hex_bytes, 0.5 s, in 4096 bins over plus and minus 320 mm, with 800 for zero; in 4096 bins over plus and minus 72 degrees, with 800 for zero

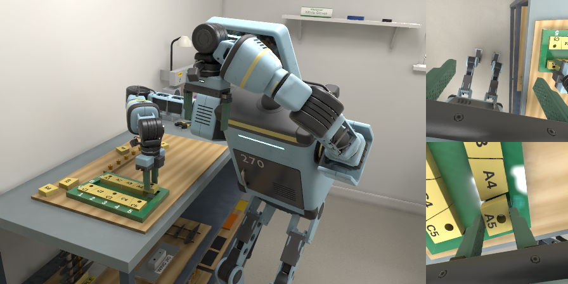R -184 606 1092, 0 100 1, 42 -1 91, 36. L -3 288 877, 0 100 -1, -80 0 60, 110. Base. Camera 1513, 2 37 93, 100 -6 0

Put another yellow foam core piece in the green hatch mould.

803811875800800800AFE800800800800800800000800800800
